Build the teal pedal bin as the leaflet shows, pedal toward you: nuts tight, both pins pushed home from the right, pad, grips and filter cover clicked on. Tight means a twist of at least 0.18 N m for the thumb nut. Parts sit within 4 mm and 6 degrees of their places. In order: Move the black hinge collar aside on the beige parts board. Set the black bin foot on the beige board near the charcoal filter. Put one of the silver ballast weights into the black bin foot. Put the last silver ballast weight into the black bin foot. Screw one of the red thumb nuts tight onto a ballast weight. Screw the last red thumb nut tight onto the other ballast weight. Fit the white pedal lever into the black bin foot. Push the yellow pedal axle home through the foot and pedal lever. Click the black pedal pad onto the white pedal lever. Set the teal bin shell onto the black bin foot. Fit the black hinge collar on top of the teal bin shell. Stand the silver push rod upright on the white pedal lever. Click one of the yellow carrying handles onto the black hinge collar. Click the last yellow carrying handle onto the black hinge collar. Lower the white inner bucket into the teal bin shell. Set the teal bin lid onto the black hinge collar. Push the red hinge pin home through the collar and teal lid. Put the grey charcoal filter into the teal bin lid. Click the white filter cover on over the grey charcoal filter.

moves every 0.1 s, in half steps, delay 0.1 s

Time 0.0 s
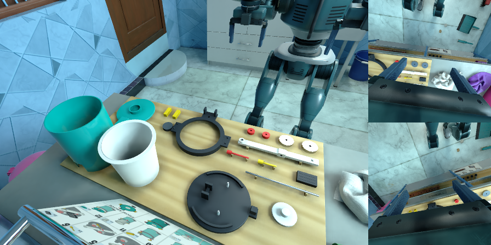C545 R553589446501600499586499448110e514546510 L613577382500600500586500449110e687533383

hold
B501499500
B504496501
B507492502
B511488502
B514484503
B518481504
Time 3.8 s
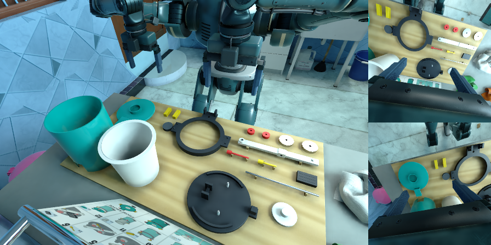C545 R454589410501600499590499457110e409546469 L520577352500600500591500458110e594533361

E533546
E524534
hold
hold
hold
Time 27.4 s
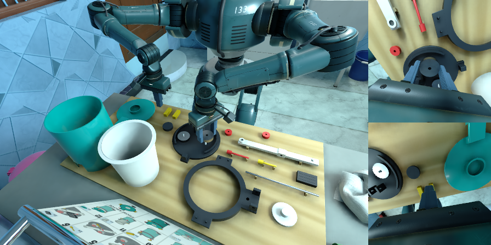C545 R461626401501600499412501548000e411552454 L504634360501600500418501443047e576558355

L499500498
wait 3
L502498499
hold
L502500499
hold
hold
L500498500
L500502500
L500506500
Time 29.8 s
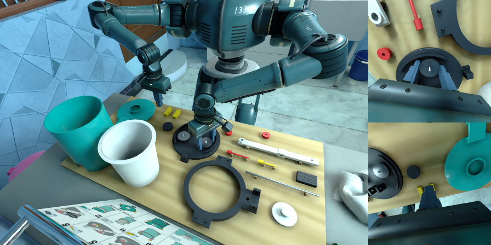C545 R461626401501600499412501548000e411552454 L504643360500600500418500443047e574562355

hold
hold
hold
L501490502
L500470500
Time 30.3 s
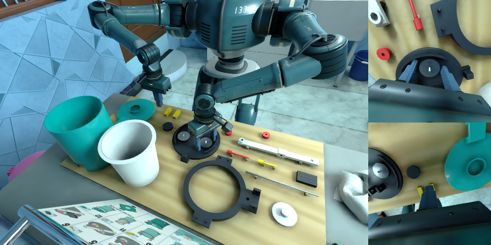C545 R461626401501600499412501548000e411552454 L504642360501600500418500443059e574561355

L504456503500498500500
L512454507500496500500
L531462518500490500500
L555476531500482500500
L568496540500476500488
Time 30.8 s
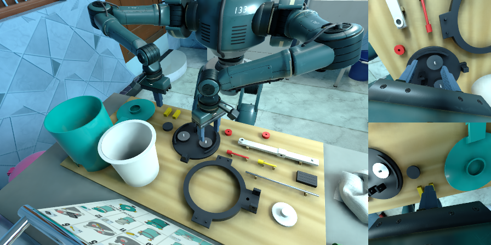C545 R461626401501600499412501548000e411552454 L511632365500600499422500437059e582555355

L570514539500474500500
L565526533500478500500
L556532529502484499500
L539526521502490499500
hold
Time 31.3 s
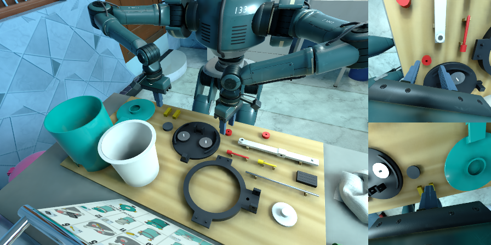C545 R461626401501600499412501548000e411552454 L527638373500600499435500424047e595557355

L504502503
hold
hold
L499512498
L497524499
L499526498499500498500
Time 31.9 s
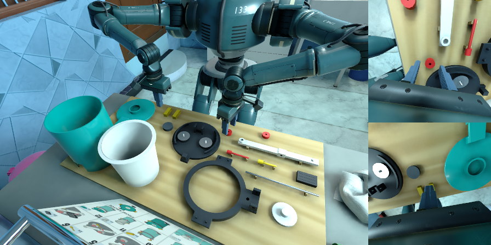C545 R461626401501600499412501548000e411552454 L528640373500600500435500424047e594559355

L500524500e490508498
L500518500e493504499
L500510500e496504500
Le502500499
hold
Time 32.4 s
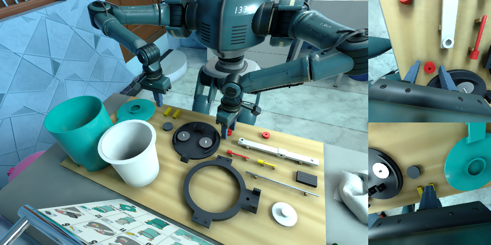C545 R461626401501600499412501548000e411552454 L528645373501600499435500424047e593560355

hold
L500502500500500500460
L500500500500500500460
L500500500500500500460
L500500500500500500463
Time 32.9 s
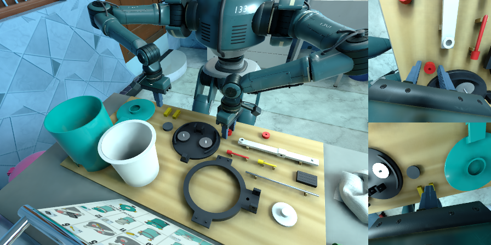C545 R461626401501600499412501548000e411552454 L528645373501600499435500424032e593560355

hold
hold
hold
hold
R522508500493500503500 L497480499
R547516500485500510500 L490458498
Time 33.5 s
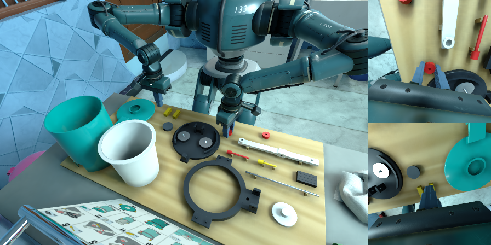C545 R463627401500600497412501548000e412552453 L527644373501600499435500424025e593559355

R565524493468502520500 L462444494
R577528480452502530500 L429442490
R583526469442502532500 L400450486
R585524459441504533500e612536355 L383464483
R584520453440504531500e640552361 L379486488
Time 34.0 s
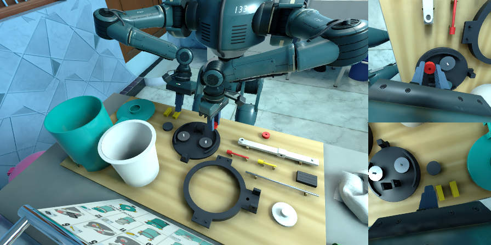C545 R484634395474586457413499550000e430556425 L506630370501600500435501424025e576554356

R584516453441502531500e653564384 L381504493
R571514463458500523500 L402518500
R555512476477500511500 L432526506
R529508486491500504500 L467520505
R509502496 L490508503
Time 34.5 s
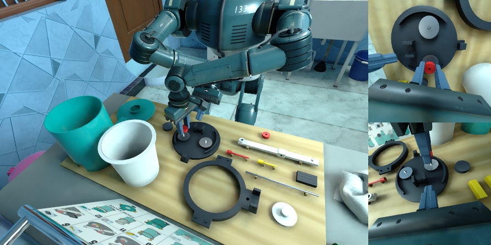C545 R501638387460562432414501551000e458569407 L484633370501600500435501424025e555559361

R500500500500500500500 L499502498498500501500
hold
R500502500 L502502499500508500500
R500510500 L502506499500540500500
R501518497 L502512499500572500500
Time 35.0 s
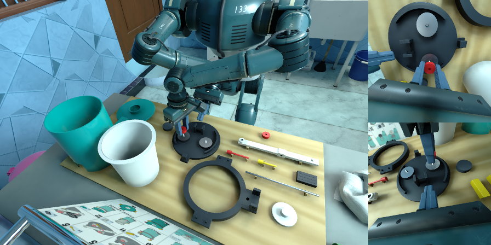C545 R501639387460562432414501551000e458569407 L484634370501600499426500433025e555560361

R501518497 L501518497500588500500
R500514500502500499500 L500520500500590500500
R500512500 L500516500498590501500
R499512498 L500512500498586501500
R499510498 L500508500500554500500
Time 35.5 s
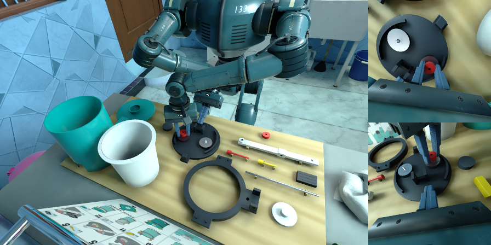C545 R501642386460562432414501551000e459572407 L484639370500600498401500510025e556563361

hold
hold
hold
L502502499500546500500
L502502499499590498500
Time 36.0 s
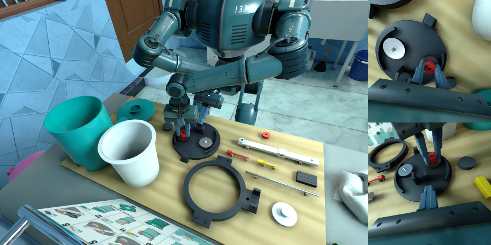C545 R501642386460562432414501551000e459572407 L484639370499600499405500532025e556564361

L502502499499606498500
L502502499499608498500
L502502499498608496500
L502502499498608496500
L502502499496608497500
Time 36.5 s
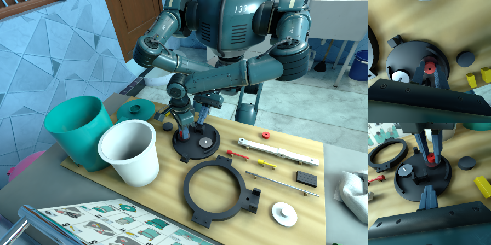C545 R501642386460562432414501551000e459572407 L484639370499600500477500597025e557565360

L502502499496608497500
L500502500496608497500
L500502500496610497500
L500502500496608497500
L500502500496608497500
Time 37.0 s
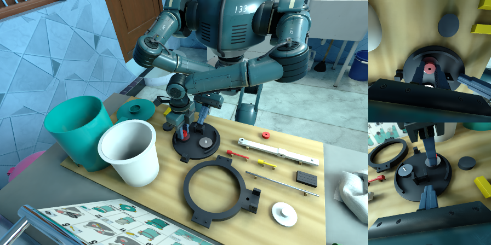C545 R501642386460562432414501551000e459572407 L484639370499600500572501570025e556566360

L500502500496608500500
L500500500497608499500
L500500500497608499500
L500500500497610499500
L500500500497610499500
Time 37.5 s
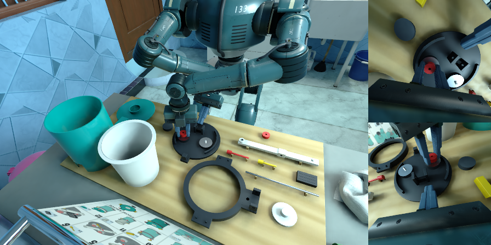C545 R501642386460562432414501551000e459572407 L484639370500600499597500474025e556567360

L502500499497608499500
L502500499497608499500
L502500499497608499500
L502500499497608499500
L502500499496600497514
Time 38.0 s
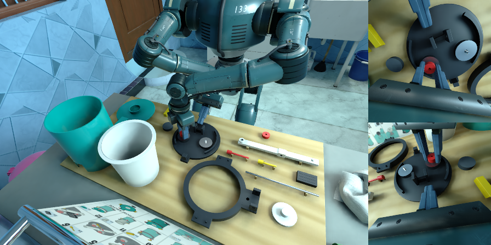C545 R501642386460562432414501551000e459572407 L484639370499600500528500404025e557567360

L502500499496562497500
L499500498497522499500
L497500499
L497500499500500500500
hold
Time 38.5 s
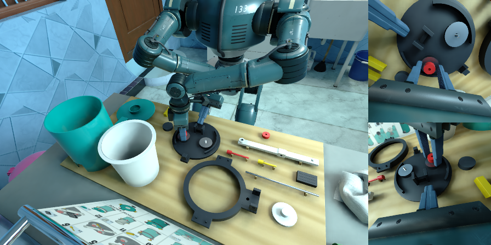C545 R501642386460562432414501551000e459572407 L484639370500600499500499400039e557567360

L500500500
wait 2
L499502498500452500500e498490501
L499502498501406502500
L500502500501392502500
L500502500503390501500
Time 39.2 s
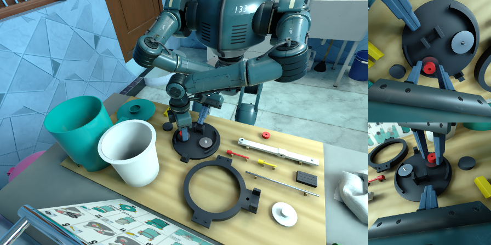C545 R501642386460562432414501551000e459572407 L484639370499600498544499410039e556566360

L500500500503388501500
L499500498501388502500
L499500498501390502500
L500502500501388502500
L500502500501390502500
